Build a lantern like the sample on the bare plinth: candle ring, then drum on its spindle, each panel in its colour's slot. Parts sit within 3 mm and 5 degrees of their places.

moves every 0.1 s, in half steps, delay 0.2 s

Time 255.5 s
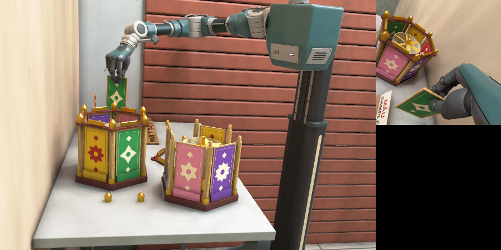C516 R446564597494599486471485406000t515539625i525552626m506554625r490542556l478542551e510512687

R598492443500460500500
R597492441500460500500t503515494i497491497r500501500
R596494436497460501500e488504486
R597496434497460501500
R594496431497460501500
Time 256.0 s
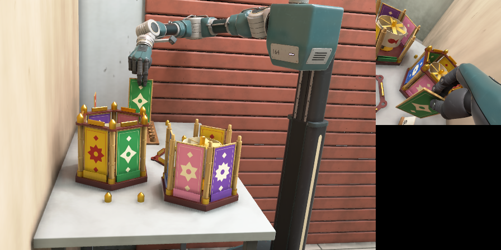C516 R471562582499599483506484402000t515539624i525552626m506554625r490543556l478542551e509514685

R591500423499460502500
R583506416499462502500
R574512407497462501500e459526426
R561524402498464499500
R550536402499466502500
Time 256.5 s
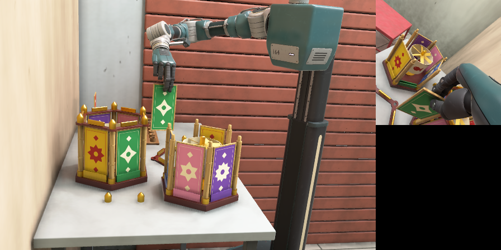C516 R490563564502598483536483408000t515539624i524552626m506554625r490543556l478542551e501519672

R541552407499468502500
R535562417497472501500
R528560438497478501500
R523552462499484502500
R514530482499490502500
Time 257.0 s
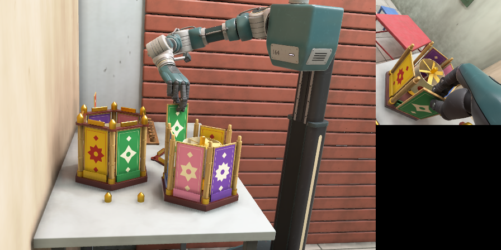C516 R500576542507598483559482421000t515539624i524552626m506554625r490543556l478542551e495530648

hold
hold
hold
hold
hold
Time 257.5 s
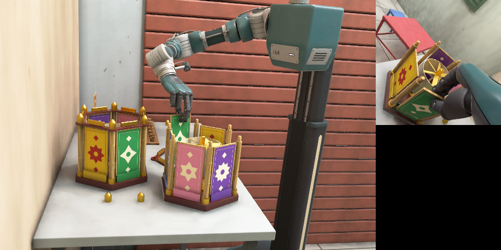C516 R502580540507598483562482424000t515539624i524552626m506554625r490543556l478542551e495532645

hold
R503498499
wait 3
R503498497500502500500
R508500492500506500500
R511500489502508501500
R513500490502508501500
R511498489502508501500e497492497
R508502490502508501500e497494497
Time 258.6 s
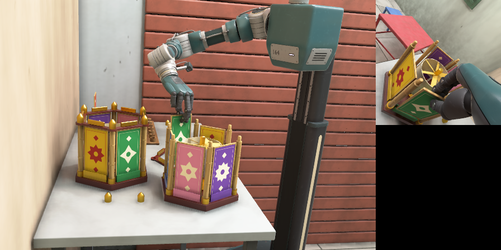C516 R503580539506598483559483421000t515539624i524552626m506554625r490543556l478542551e495532645

R507508494e499498497
R505510498
R504510500502500501500
R505512498
R505512498
